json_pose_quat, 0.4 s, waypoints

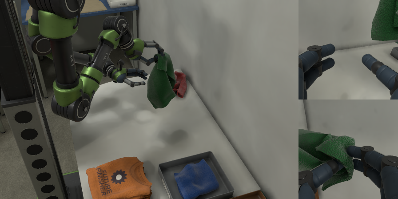R 450 -24 411, 91 0 -41, 41 14 90, 0, tips 0 -7 141, 12 6 143, -12 10 145. L 417 107 197, 90 -43 -12, -43 -90 2, 40, tips 0 29 145, 12 -28 147, -12 -28 147. Base. Camera 61 -1103 1152, 23 72 -65, 95 -30 0
{"right": {"position": [0.450, -0.024, 0.411], "rotation": [0.408, 0.553, 0.634, 0.355], "gripper": 0.000, "thumb": [0.000, -0.007, 0.141], "index": [0.012, 0.006, 0.143], "middle": [-0.012, 0.010, 0.145]}, "left": {"position": [0.417, 0.107, 0.197], "rotation": [0.153, 0.730, -0.159, 0.647], "gripper": 0.040, "thumb": [0.000, 0.029, 0.145], "index": [0.012, -0.028, 0.147], "middle": [-0.012, -0.028, 0.147]}, "base": [0.000, 0.000, 0.000]}

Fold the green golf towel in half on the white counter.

{"right": {"thumb": [0.000, 0.014, 0.129], "index": [0.012, -0.010, 0.135], "middle": [-0.012, -0.011, 0.135]}, "left": {"position": [0.370, 0.054, 0.161], "rotation": [0.154, 0.738, -0.177, 0.632]}}
